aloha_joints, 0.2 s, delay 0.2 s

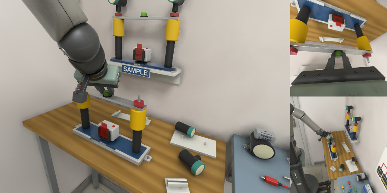R joints 69 5 -21 139 109 18 -125, 104 -453 213, 27 -64 -72, 92 39 0, 22. Torso joints 517. Base. Camera -216 -95 394, 41 -83 -38, -88 -46 7
[1.199, 0.091, -0.374, 2.431, 1.897, 0.317, -2.184, 0.20, 0.517, 0.000, 0.000, 0.000]

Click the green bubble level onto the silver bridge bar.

[1.200, 0.086, -0.369, 2.423, 1.824, 0.301, -2.111, 0.00, 0.517, 0.000, 0.000, 0.000]
